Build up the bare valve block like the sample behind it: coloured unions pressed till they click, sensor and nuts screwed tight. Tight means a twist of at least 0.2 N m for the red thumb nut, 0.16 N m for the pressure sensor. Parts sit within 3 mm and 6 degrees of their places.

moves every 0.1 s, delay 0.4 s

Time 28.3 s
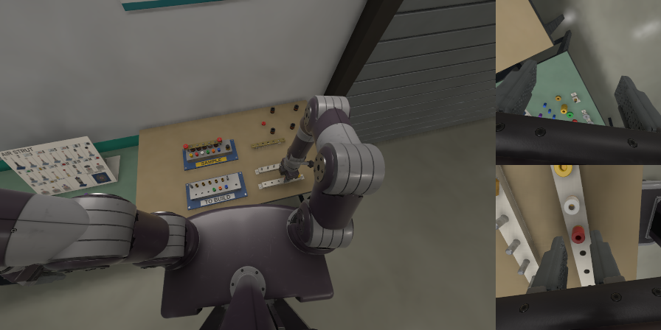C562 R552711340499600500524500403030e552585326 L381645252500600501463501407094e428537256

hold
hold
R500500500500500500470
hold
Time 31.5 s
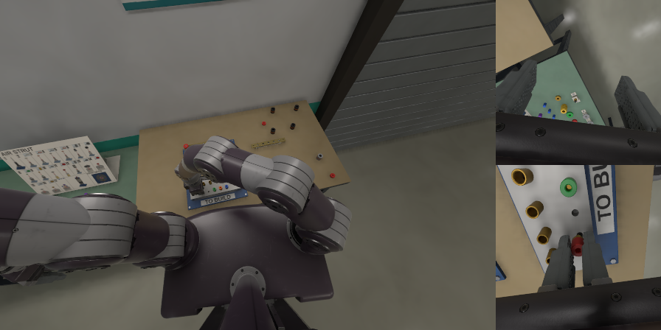C562 R449704319500600500524500403015e489593300 L382645252500600501463500407094e429537256

R502506499
R501508500
R500505500
R501502500
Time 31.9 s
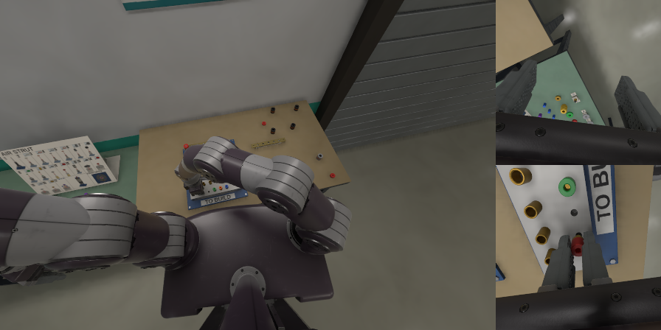C562 R449705319500600500524500403015e489593300 L382645252500600501463501407094e429537257

hold
hold
hold
hold
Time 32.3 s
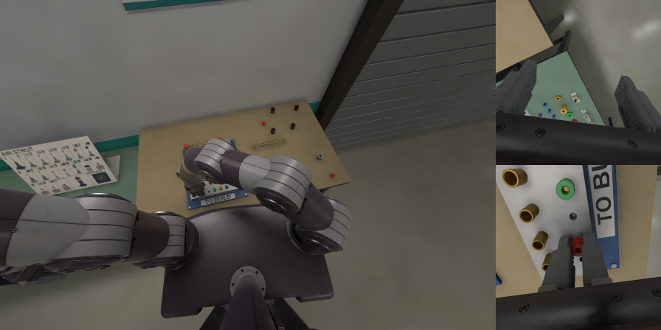C562 R449708319500600500524500403015e488595301 L382645252500600501463501407094e429537257

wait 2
R501504499
R501509499
R501510500
R501511500
R501505500
R501499500
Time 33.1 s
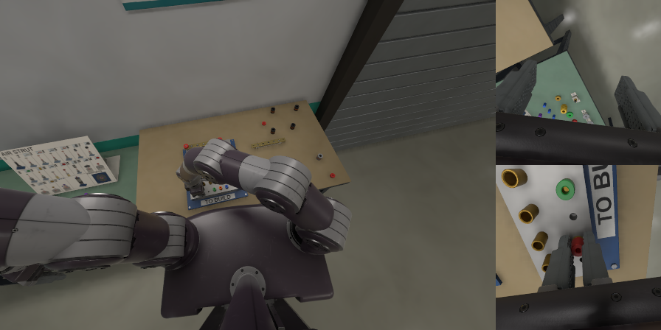C562 R449709319500600500524500403015e488596301 L382645252500600501463501407094e429537257

R501498500
hold
hold
R501497500
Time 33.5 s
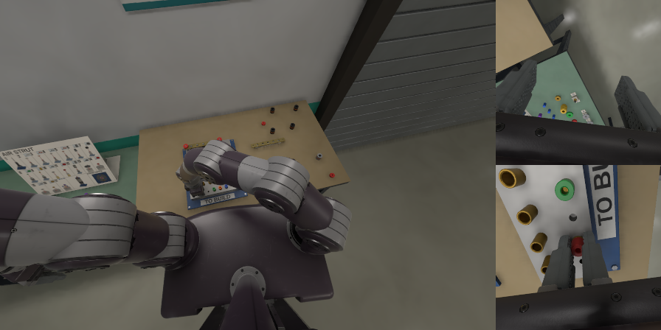C562 R448709320500600500524500403015e487597301 L381645252500600501463501407094e428537257

R501497500500500500515
hold
hold
hold
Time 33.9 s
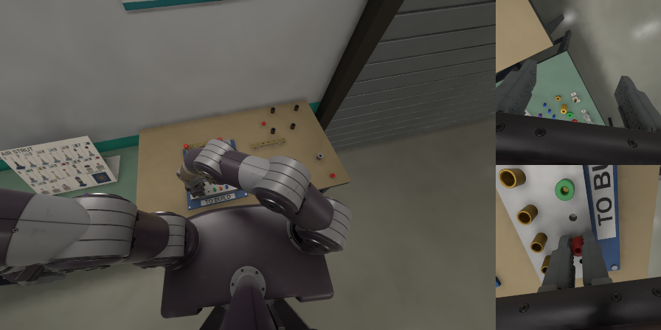C562 R449709319500600500524500403015e488596301 L382645252500600501463500407094e430537256

R501499499
R501491500
R505482501
R522481504
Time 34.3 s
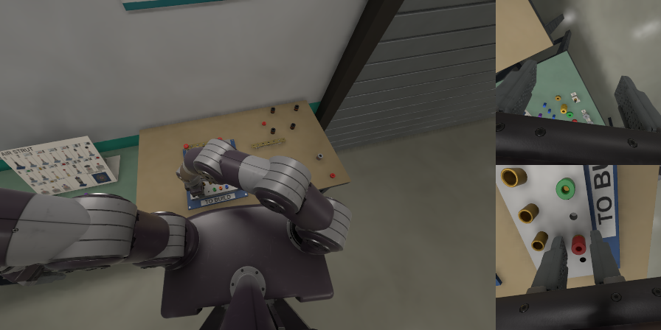C562 R449708319500600500524500403030e488596301 L382645252500600501463500407094e429537256

R542485507
R555492510
R561500512
R563503512
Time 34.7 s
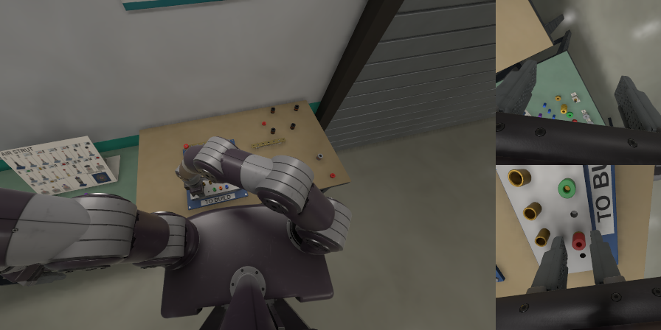C562 R450704319500600500524500403030e489592300 L382645252500600501463501407094e430537256

R564503512
R564503512
R563503511
R562503511
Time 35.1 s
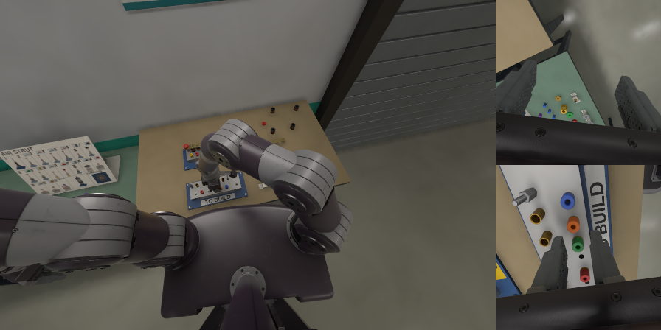C562 R471701324499600500524500403030e500582305 L382645252500600501463501407094e429537257

R563503512e538500516
R563504512e541501515
R563504512e543501515
R563503512e545501514
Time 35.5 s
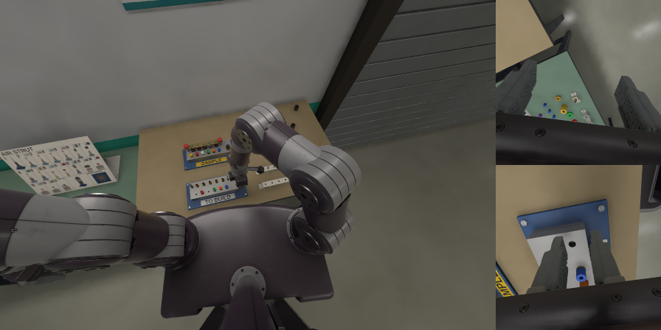C562 R499702329499600500524500403030e514579313 L382645252500600501463501407094e429537256

R562504512e545503511
R562505511e546506507 Le501500500
R559506511
R549510509
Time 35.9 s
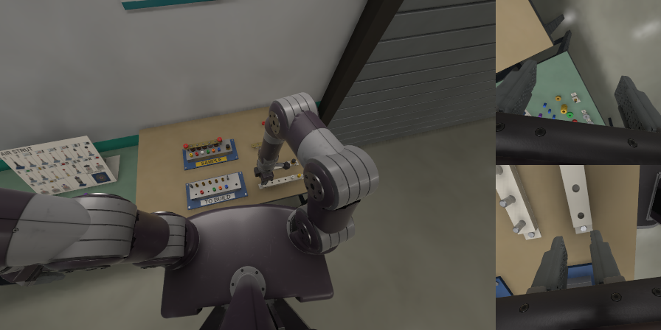C562 R526703335499600500524500403030e533578320 L382645252500600501463501407094e429537256

R537515507
R520519504
R507519501
R502511500
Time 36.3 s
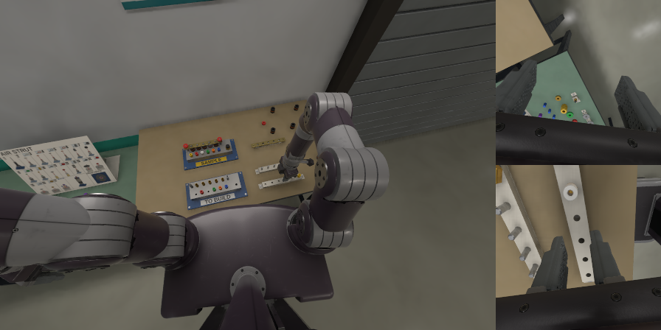C562 R552705340499600500524500403030e553580324 L381645252500600501463501407094e429537256

hold
R500500499
hold
hold
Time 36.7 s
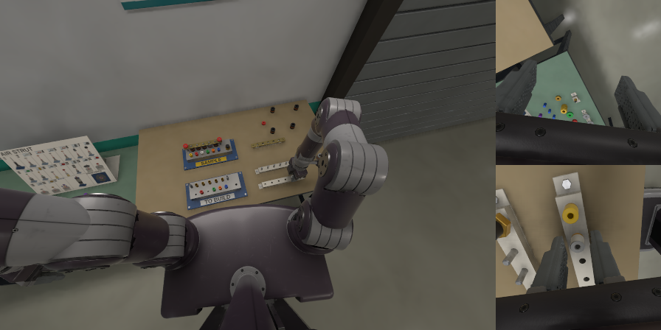C562 R562712342499600500524500403030e560588326 L381645252500600501463501407094e429537256

hold
hold
R500500500
hold
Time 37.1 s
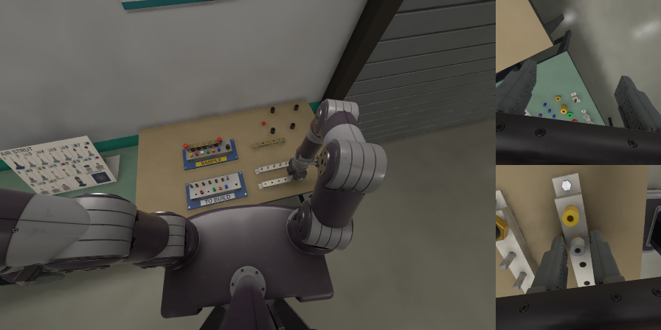C562 R562714342500600500524500403030e560588327 L381645252500600501463500407094e429537256

hold
R501500499500500500470
hold
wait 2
R500498500
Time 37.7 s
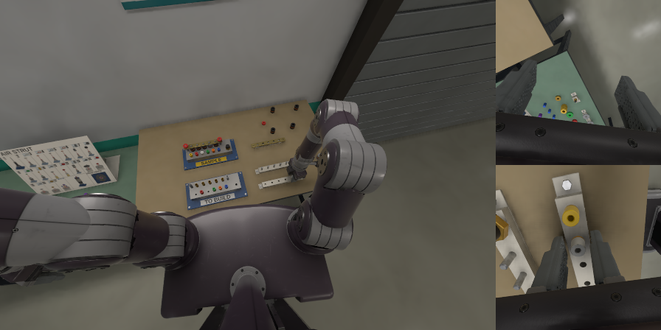C562 R562714342500600500524500403029e560589327 L381645252500600501463500407094e429537256

R500491500
R497483499
R481479496
R462479492
R448484489
